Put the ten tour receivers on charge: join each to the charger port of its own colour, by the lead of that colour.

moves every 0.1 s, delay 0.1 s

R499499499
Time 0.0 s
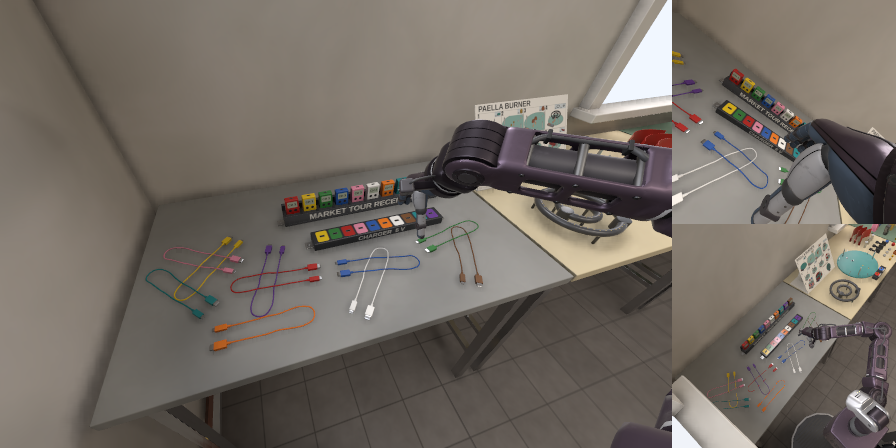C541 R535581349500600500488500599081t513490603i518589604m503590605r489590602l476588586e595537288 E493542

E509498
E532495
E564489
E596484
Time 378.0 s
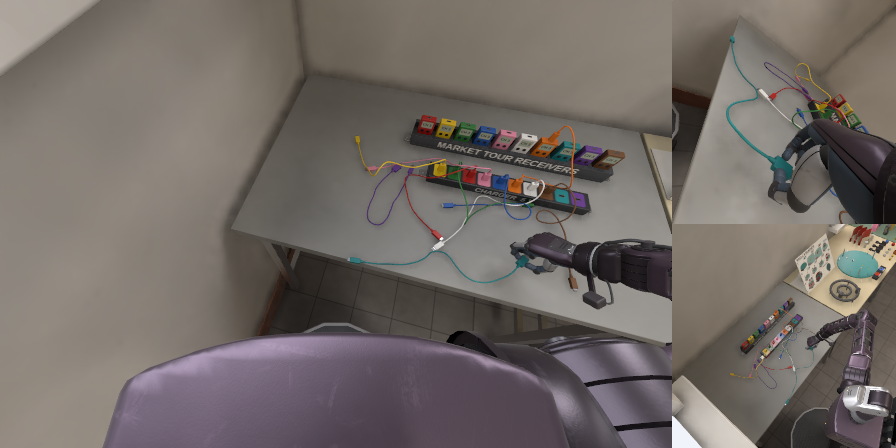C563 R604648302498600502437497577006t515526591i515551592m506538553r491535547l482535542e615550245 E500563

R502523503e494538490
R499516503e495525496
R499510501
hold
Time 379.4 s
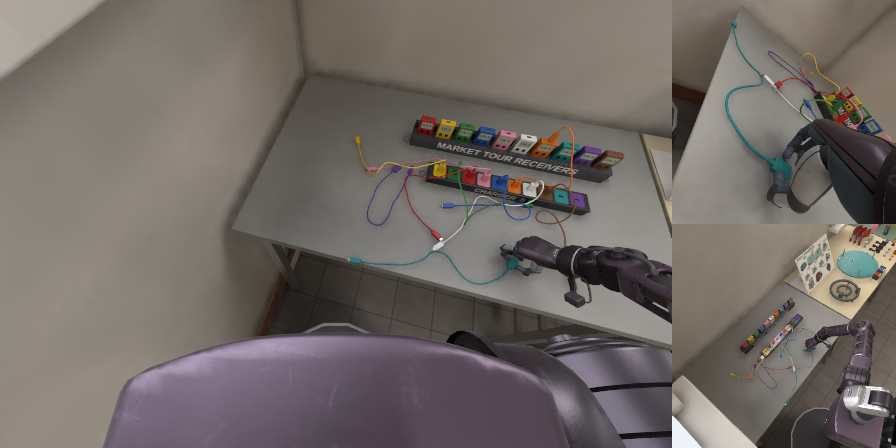C563 R605657304498600502437497577011t514523591i514554592m506538553r491535547l482535542e613567241 E500563

R500501500m500499506r500499505l500499503
R501502499m500499506l500498505
Rm500500504r500500503
R499501500m500500503r500500502l500500503
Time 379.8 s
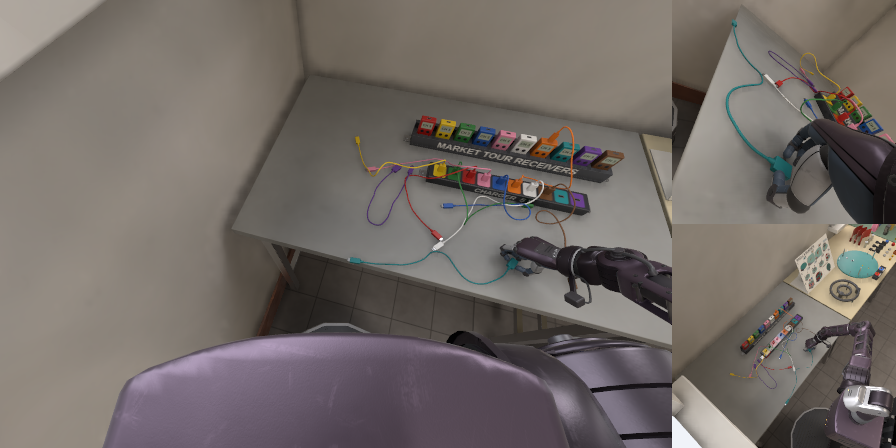C563 R606657304498600502437497577010t515523591i514555592m506536559r492533551l482534546e613568240 E500563

Rr500500502l501500501
Rl501500501
Rr500500502l500500501
Rl500500501
Rt500502500i500497500l500500501
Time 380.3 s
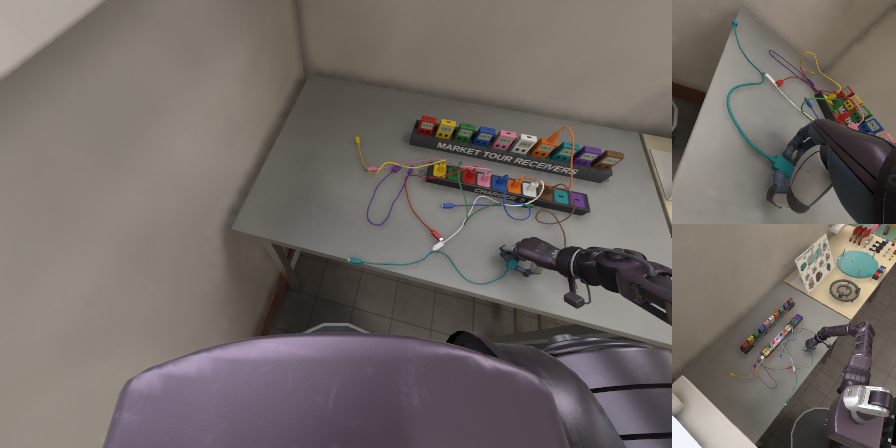C563 R606658304498600502437497577010t515523591i514555592m506536562r492533555l482533549e612568240 E500563

Rt500505500i501495500
Ri501495500
Rt500502500
Rt500500498i500498498
Rt500503497i500495497m500500498r500501498l500500498
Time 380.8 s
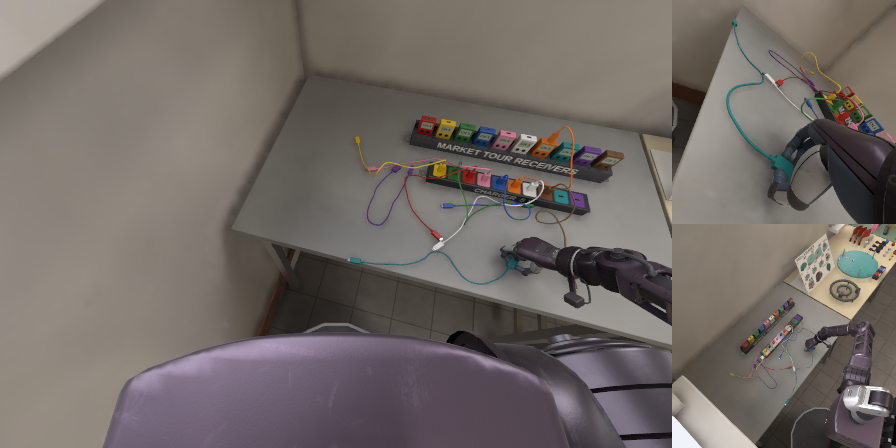C563 R606658304498600502437497577006t515526591i515552592m506536562r492533555l482533550e613568240 E500563

Rt501506496i501494496m500500497r500500497l501500498
R499497500t501506498
R499493500t501506498i501494497m500500497r500500498l501501498
R499486500m500500497r500500498
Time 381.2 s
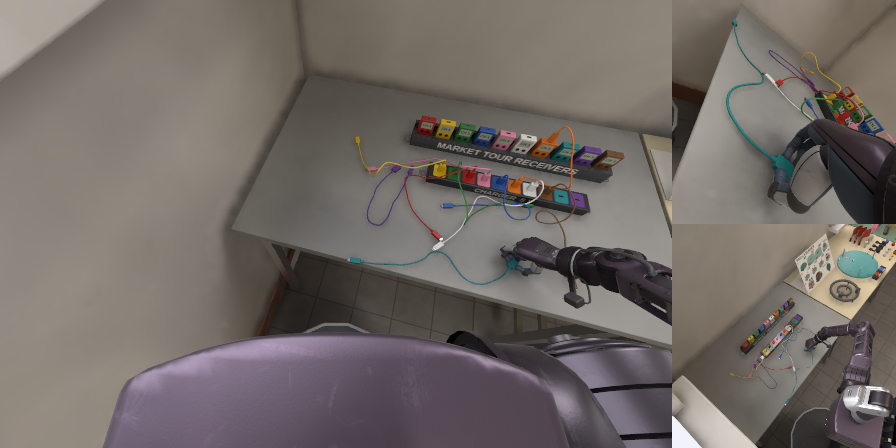C563 R606657304498600502437497577006t515525590i515551591m506536559r492534553l482533548e613568240 E500563

R500481500r500500498l500500498
R499478498m500500497r500500498l500500498
R497478494
R495477492m500500498r500500498l500500498
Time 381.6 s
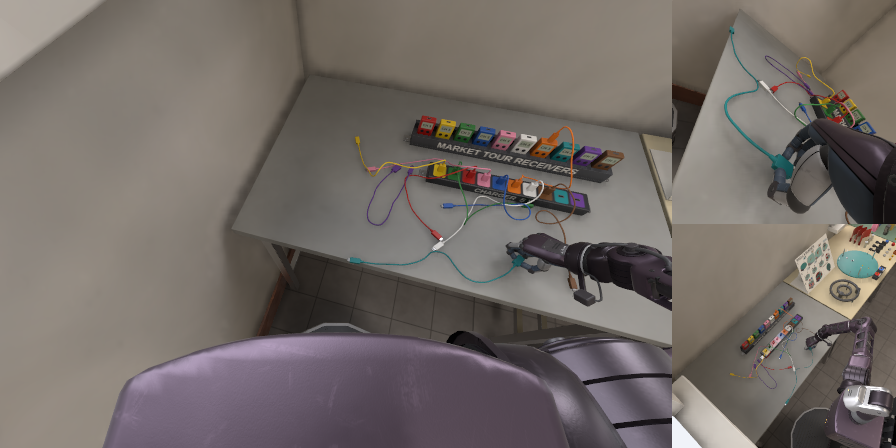C563 R606651303498600502437497578006t515526590i515551591m506536556r492534551l482534546e614559242 E500563

R495477491
R497476490m500501498r500501498l500501498
R498482492500501500500
hold
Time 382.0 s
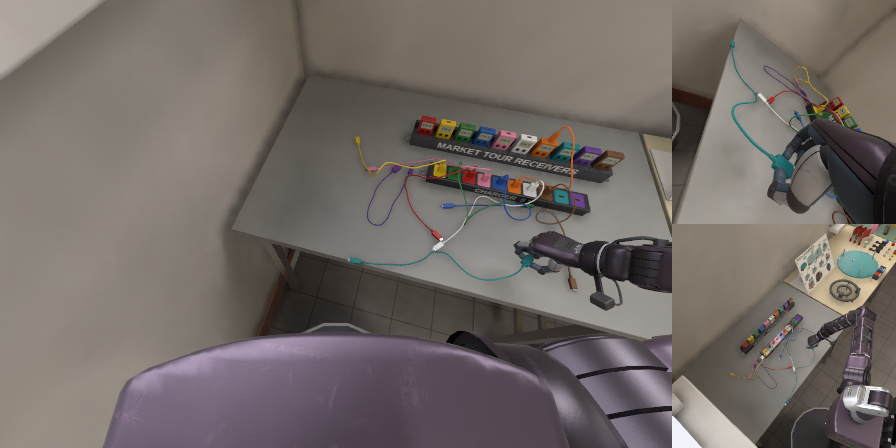C563 R604642300499600502437498577006t515526590i515551591m506537554r492534548l482534544e615542249 E500563

hold
R499500500
Rr500501499
B501498499
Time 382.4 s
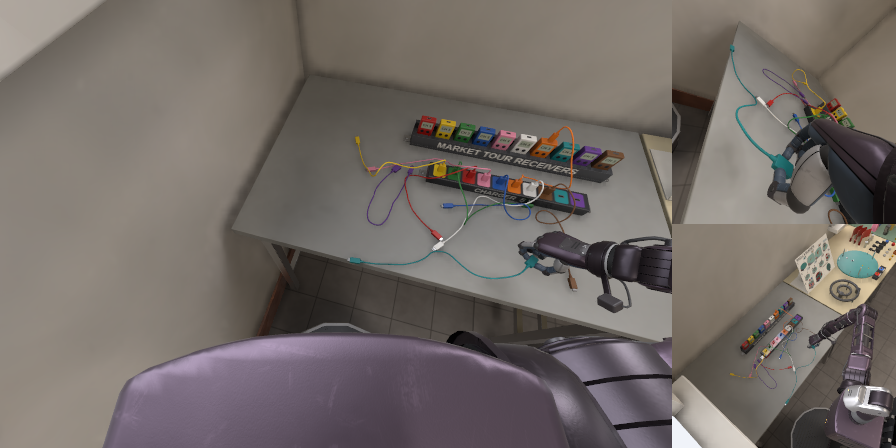C563 R604640299499600502437498578006t515526590i515551591m506537553r492535548l482535543e614539249 E500563

B504492496
B508483490
B512474485
B515466480
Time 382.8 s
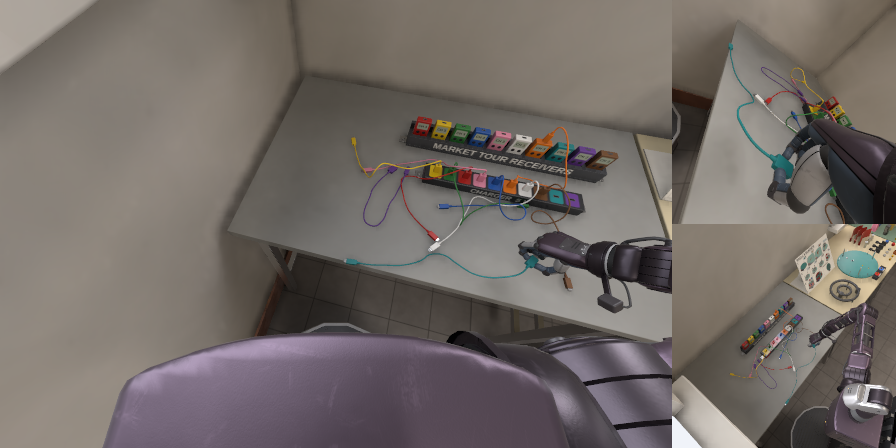C563 R605640299499600502437498578006t515526590i515551591m506537553r492535547l482535543e616540250 E500563

B518459476
B521453473
B523449471
B524446469
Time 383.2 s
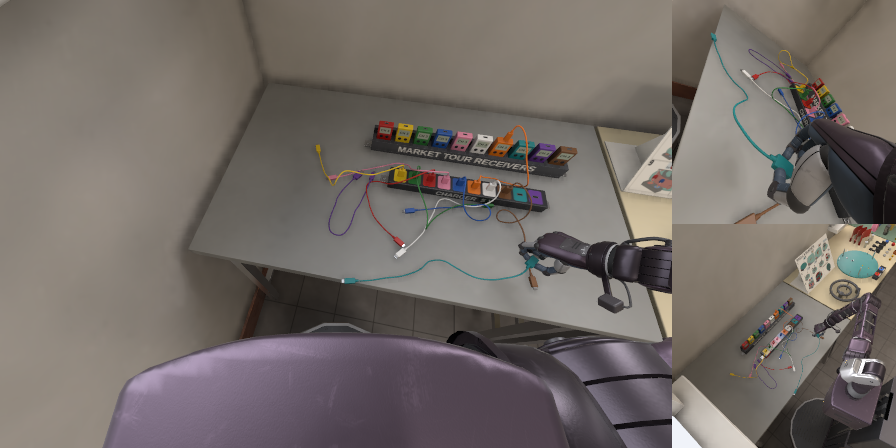C563 R605640299499600502437498578006t515526590i515551591m506537553r492535547l482535543e615540250 E500563

B524446468
B524447468
B523449470
B521452472
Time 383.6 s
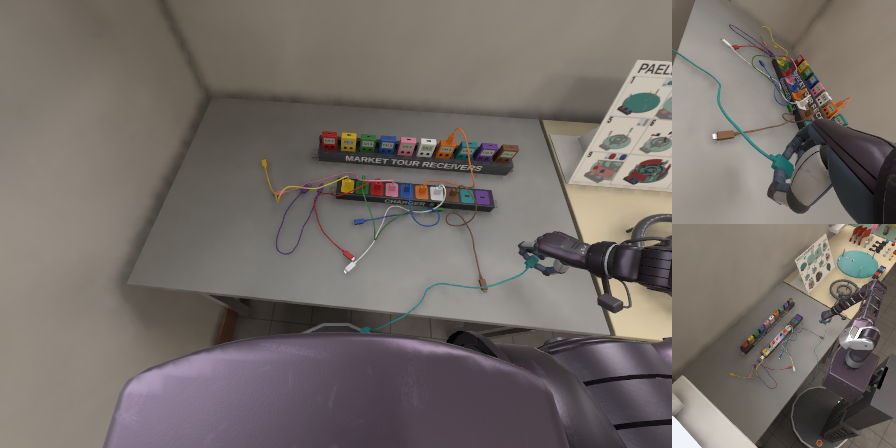C563 R604640299499600502437498578006t515526590i515551591m506537553r492535547l482535543e614539249 E500563

B519458476
B516465480
B512473484
B508482489
